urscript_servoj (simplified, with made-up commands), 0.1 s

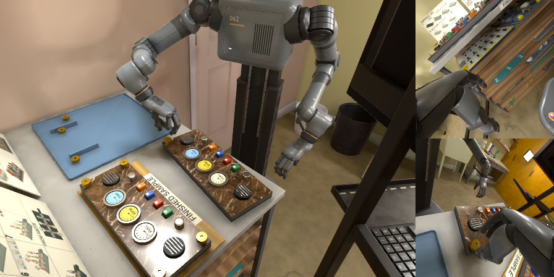R joints 23 54 -25 114 92 -83 -57, 470 -171 971, 1 0 -100, -19 98 -1, 32, tips 16 22 124, 26 72 124, 6 71 125, -13 40 67. L joints -52 17 -9 132 32 -47 -37, 252 251 782, 0 0 -100, -87 50 0, 80, tips 17 2 123, 28 -94 124, 6 -95 125, -17 -96 121. Torso joints 737. Base. Camera 1131 313 1533, -72 -35 -60, -44 90 1
right: servoj([0.4046, 0.9383, -0.4318, 1.9928, 1.5982, -1.4551, -0.9989])
right: rq_move(169)
right: set_thumb([0.016, 0.022, 0.124])
right: set_index([0.026, 0.072, 0.124])
right: set_middle([0.006, 0.071, 0.125])
right: set_ring([-0.013, 0.040, 0.067])
left: servoj([-0.9113, 0.2989, -0.1540, 2.3014, 0.5642, -0.8159, -0.6473])
left: rq_move(43)
left: set_thumb([0.017, 0.002, 0.123])
left: set_index([0.028, -0.094, 0.124])
left: set_middle([0.006, -0.095, 0.125])
left: set_ring([-0.017, -0.096, 0.121])
set_torso([0.737])
set_base([0.000, 0.000, 0.0000])

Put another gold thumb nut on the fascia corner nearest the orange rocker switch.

right: servoj([0.4046, 0.9381, -0.4316, 1.9926, 1.5991, -1.4561, -1.0006])
right: rq_move(170)
right: set_middle([0.006, 0.070, 0.125])
left: servoj([-0.9120, 0.2984, -0.1545, 2.3019, 0.5634, -0.8156, -0.6474])
left: rq_move(42)
left: set_thumb([0.016, 0.001, 0.123])
left: set_ring([-0.016, -0.095, 0.121])
set_base([0.000, 0.000, -0.0027])
